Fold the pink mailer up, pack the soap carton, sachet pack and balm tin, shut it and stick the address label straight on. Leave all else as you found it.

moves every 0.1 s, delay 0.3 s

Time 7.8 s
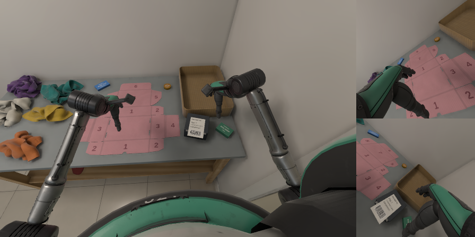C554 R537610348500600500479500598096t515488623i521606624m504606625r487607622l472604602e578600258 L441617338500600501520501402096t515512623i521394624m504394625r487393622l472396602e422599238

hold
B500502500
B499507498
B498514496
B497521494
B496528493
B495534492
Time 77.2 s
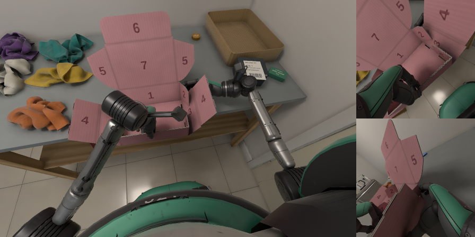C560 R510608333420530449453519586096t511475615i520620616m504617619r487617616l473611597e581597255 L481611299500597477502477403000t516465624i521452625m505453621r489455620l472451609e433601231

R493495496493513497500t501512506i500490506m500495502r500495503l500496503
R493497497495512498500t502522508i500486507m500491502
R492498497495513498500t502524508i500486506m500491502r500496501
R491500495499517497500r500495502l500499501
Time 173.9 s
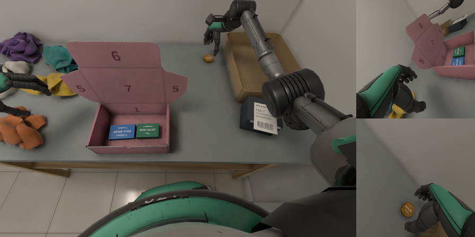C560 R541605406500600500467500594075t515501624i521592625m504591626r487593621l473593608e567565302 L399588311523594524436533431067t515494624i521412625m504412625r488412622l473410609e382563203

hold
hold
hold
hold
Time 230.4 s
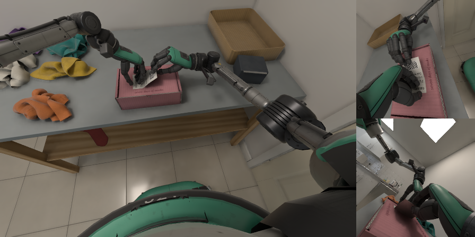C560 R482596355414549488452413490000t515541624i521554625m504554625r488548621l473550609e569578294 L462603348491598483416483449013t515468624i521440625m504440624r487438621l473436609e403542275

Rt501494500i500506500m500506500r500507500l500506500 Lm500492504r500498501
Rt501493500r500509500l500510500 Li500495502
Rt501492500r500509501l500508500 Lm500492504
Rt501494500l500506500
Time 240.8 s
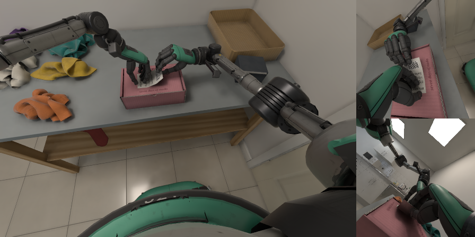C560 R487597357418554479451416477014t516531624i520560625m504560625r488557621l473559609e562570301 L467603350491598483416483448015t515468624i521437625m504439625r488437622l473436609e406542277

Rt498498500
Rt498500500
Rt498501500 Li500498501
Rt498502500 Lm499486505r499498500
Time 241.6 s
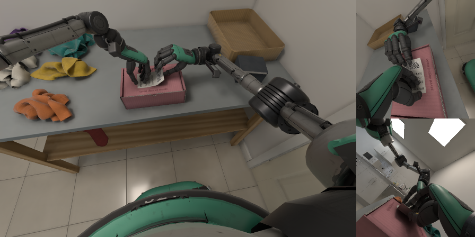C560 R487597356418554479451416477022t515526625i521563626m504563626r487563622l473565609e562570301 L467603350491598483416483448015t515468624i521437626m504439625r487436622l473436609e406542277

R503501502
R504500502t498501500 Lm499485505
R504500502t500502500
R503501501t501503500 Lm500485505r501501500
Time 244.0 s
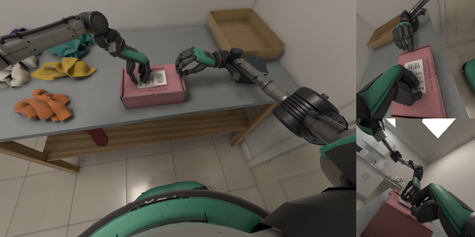C560 R506602360419558486443418490007t515537623i521559625m504561625r487560622l473563609e577573296 L467603350491598483416483448015t515468624i521438625m504438625r488437622l473436609e406542277

Rt499492502i501500500m500499500 L522505495
R499502500t499490503i500501500m500499501 L522505498
Rt498488503 L522506500
Rt498488503 L523506502
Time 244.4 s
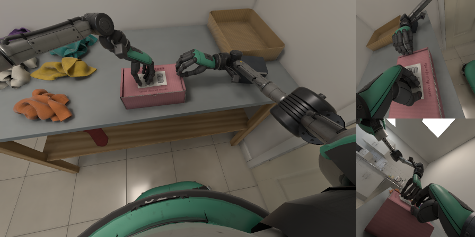C560 R506603360419558486443418490003t516541622i521557625m504561624r487560622l473563609e576573296 L473603348491598483416483448015t515468624i521438625m504437626r488437622l473436609e408542278

Rt498487503 L523506503m500483505
Rt499487503 L519506507
Rt498486503 L512506512
Rt498485503 L504506516m500484505
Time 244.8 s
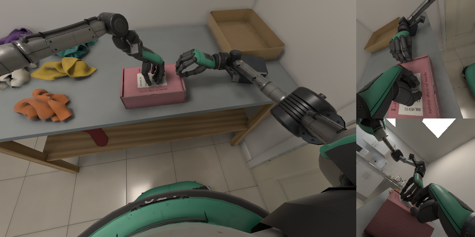C560 R506602360419557486444418490006t515539623i521559625m504560626r487560622l473563609e576573296 L482603349491598483416483448015t515468624i521438625m504438626r488437622l473436609e414542282

Rt499484503 L496506518
L488506515e506499503
Rt499483504 L481506507
L476507501m499487504
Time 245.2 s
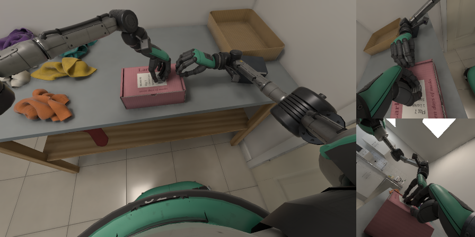C560 R506602360419557486444418490007t515538623i521559625m504560626r487560622l473563609e576573296 L485602355491598482416483449015t515468624i521438625m505437626r488437622l473436609e421543285

Rt499482503 L473509498m499491503
Rt499482503 L472510497m498497502
Rt499481502 L472511497m498501501
L473511496m498504501
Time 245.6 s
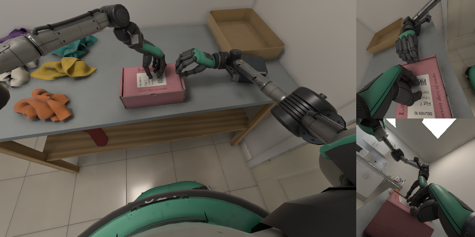C560 R506601360419557486444418490008t515537624i521559625m504560626r487560622l473563609e576573296 L478601356492598484415485449021t515468624i521438625m505426628r488437622l473436609e416542284

Rt499480502 L473511496m498506500
L475511493m499508500
Rt499479503 L481510488m499507500
L488508483m500506500e484498490
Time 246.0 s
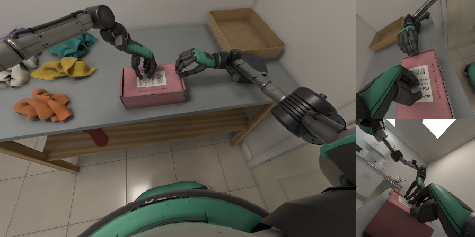C560 R506601360419557486444418490008t515536624i521559625m504560626r487560622l473563609e576573296 L468601355492598484415485449019t515468624i521438625m504430628r488437622l473436609e410543280

Rt498478503 L496507480e485497490
L500506483
Rt497478503 L500504491
Rt497477503 L499504497m500496501
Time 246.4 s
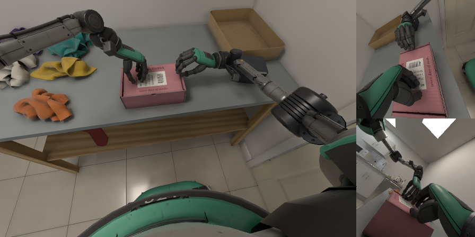C560 R506601360419557486444418490009t516536624i521559625m504560626r487560622l473563609e577573296 L464602348491598483416484449014t515468624i521438625m503441625r488437622l473436609e403542275

Lm501495501
hold
Rt497477503 L501504503m501495502r499500500
Rt496477503 L503505510m500495502
L508506514m500494502
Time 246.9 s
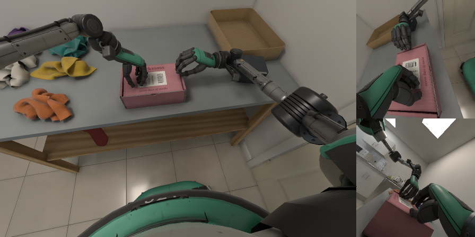C560 R506601360419557486444418490010t516535624i521559625m504560626r487560622l473563609e577573296 L464603346491598483416483449014t515468624i521438625m504440625r488438622l473436609e402542275

Rt497477502 L514506511m500493503r500498500
L517505507i500497501m500492504
L519505505i500496501m500491504r500496501
Rt497476502 L520505504i500495501m499490504
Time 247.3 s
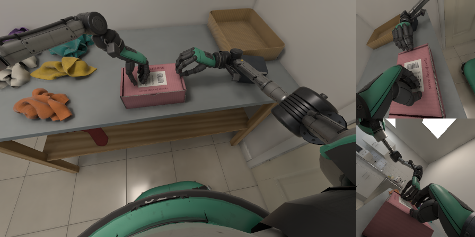C560 R506601360419557486444418490010t515535625i521559625m504560626r487560622l473563609e577573296 L468603350491598482416483449012t515468624i521441625m504442624r487440621l473436609e407542278

L520505503i501495501m499489504
L519506504i501495501m499489504
L519506504m500489504r500497501
L520506504i500495502m500488505r500497502e514499507
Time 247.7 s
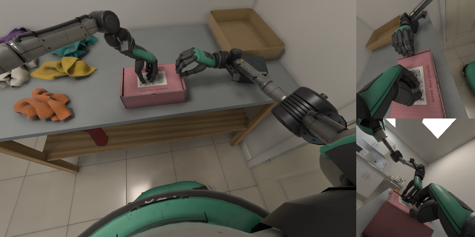C560 R506601360419557486444418490010t515535624i521559625m504560626r487560622l473563609e577573296 L476603351491598483416483449013t515468624i521439625m504441624r487438621l473436609e412543281

L520506504
L516506503m499487505
Rt496476501
hold
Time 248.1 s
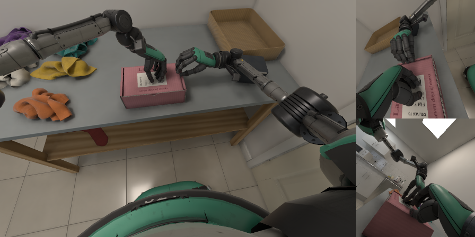C560 R506601360419557486444418490010t515535624i521559625m504560626r487560622l473563609e577573296 L484602353491598483416483448014t515468624i521438626m504440625r488438622l473436609e418542284

Lm500487504
hold
R505499502t497469501i500508500m500507500r500507500l500507500 L496496500t500505500i501491500m500482504r500492500l500495500
R513482502t498462500i500513500m500513500r501510500l500512500 L488475498t500511500i501484499m500475502r500491500l500490500
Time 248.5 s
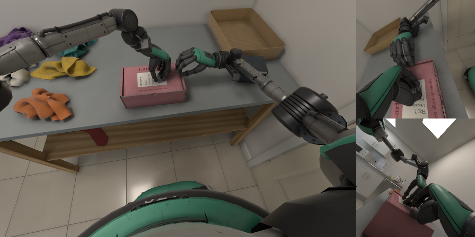C560 R506601360419557486444418490011t515534623i521559625m504560626r487560622l473563609e577573296 L486602353491598483416483448014t515468624i521438626m504439625r488437622l473436609e419542285

R521469497t499460498i500517500m500517500r500515500l499515500 L476462494t500515500i500484499m500472499r500485499l500487500
R525464487t501482498i500518500m500516500r500517500l500518500 L463465486t500518500i499486499m500487497r500485499l500486500e467483484
R527466479t502500500i500518500m500518500r500520500l500518499 L453474480t500518500i499487500m500494498r500483499l500483499e462487477
R528468476t502503501i500518500m500518500r500520500l500517497e536494477 L450479479t500519500i500486500m500495499r500483500l500483498e463491474
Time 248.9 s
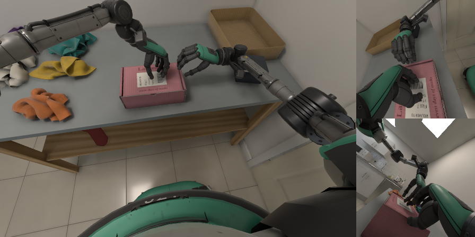C560 R510593358419558486443418490056t513500624i521571625m504572626r488570622l473574610e584571292 L480593351491598482416483449043t515477624i522424625m504415627r488427622l473426609e413538281

R528471477t501497501i500517500m500518500r500517499l500514495 L450482480t500518500i500485500m500490500r500485500l500484496e466493473
R529472479t500490499i500516499m500518499r500516499l500510496 L451483481t500518498i500484499m500486500r500483500l500487494e469493472
R522477484t500491499i500511499r500510500l500508496 L451480481m500489500r500488500l500491495
R510489492r500507500l499506497 L451480480i500494499
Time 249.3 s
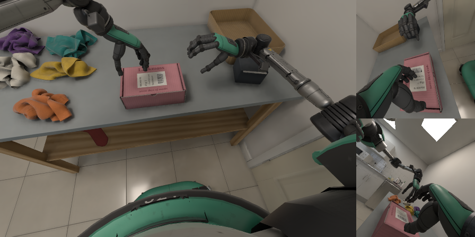C560 R523580350420558487443418490083t515497624i521595626m504594626r487595622l472595607e600568284 L460584343491598482416483449080t515501625i521406626m504405625r487406622l472405607e397534271

R502497498m500502500r500503500 L451481480
Rr500502500 L450482481r500499500l499496498
L462486485
L482493493
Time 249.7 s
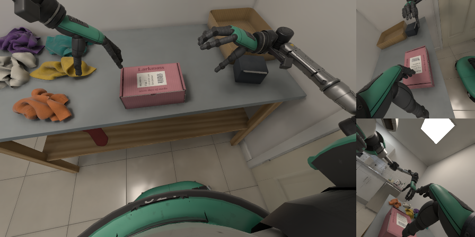C560 R528574345419558486443418490096t515488623i521604625m504606625r487606622l472604603e606565280 L438575334491598483416483449096t515512623i521394624m504394625r487394622l473399604e386532258

hold
hold
hold
hold
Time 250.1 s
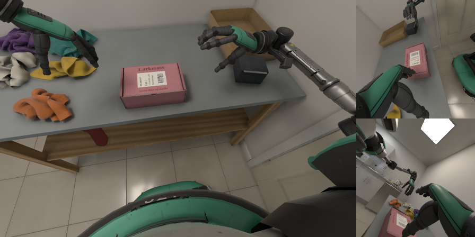C560 R528574345419558486443418490096t515488623i521604625m504607625r487607622l472604602e606565280 L428572330491598482416483449096t515512623i521394624m504394625r487393622l472396602e382531252

hold
R500500499
R500500499
hold
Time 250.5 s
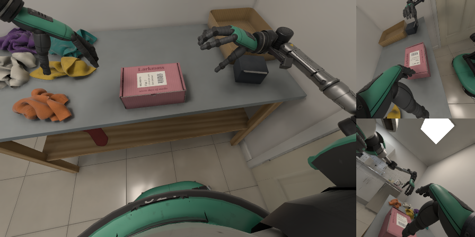C560 R528574345419558486443418490096t515488623i521604625m504607625r487607622l472604602e606565280 L429572330491598482416483449096t515512623i521394624m504394625r487393622l472396602e383531252

hold
hold
hold
hold
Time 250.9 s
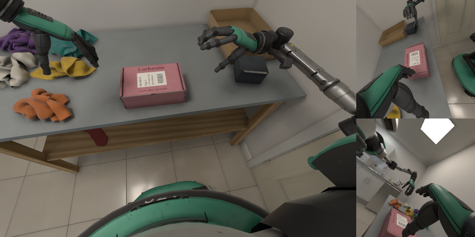C560 R528574345419557486443418490096t515488623i521604625m504607625r487607622l472604602e606565279 L429572330491598482416483449096t515512623i521394624m504394625r487393622l472396602e382531252

hold
hold
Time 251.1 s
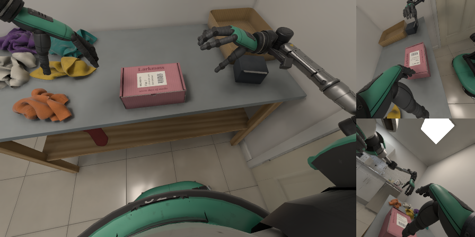C560 R528574345419558486443418490096t515488623i521604625m504607625r487607622l472604602e606565279 L429572330491598482416483449096t515512623i521394624m504394625r487393622l472396602e382531252

hold
hold
hold
hold
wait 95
done
